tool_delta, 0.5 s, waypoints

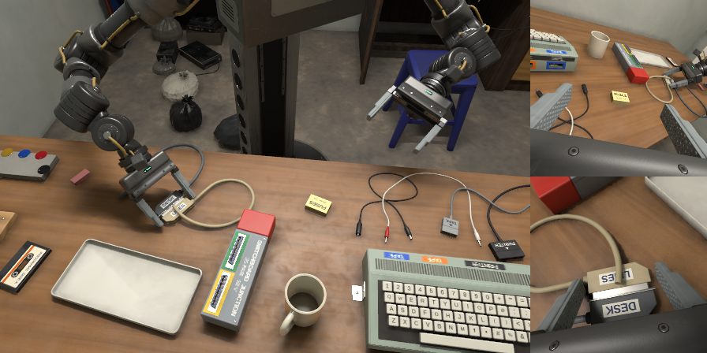R -224 663 456, 53 73 -43, -64 0 -77, 87. L 266 530 554, -69 28 -66, -72 -19 67, 110. Camera 1443, -2 77 63, 100 2 0

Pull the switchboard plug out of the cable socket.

R500500500500500500473 L500500500
